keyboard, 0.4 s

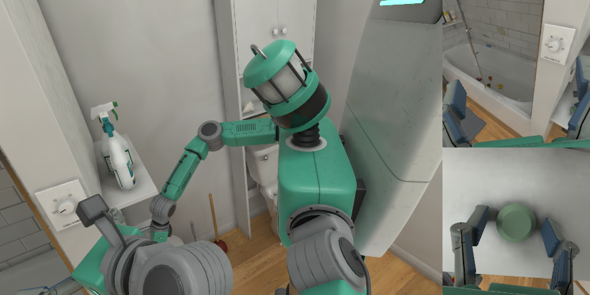R -346 767 633, -34 93 -16, -43 0 90, 65. L -253 264 242, -90 16 42, 39 -18 90, 116. Base. Camera 1602, -5 46 88, 99 11 0

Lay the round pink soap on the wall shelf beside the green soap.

R> d25 r21 w14 k1 j2
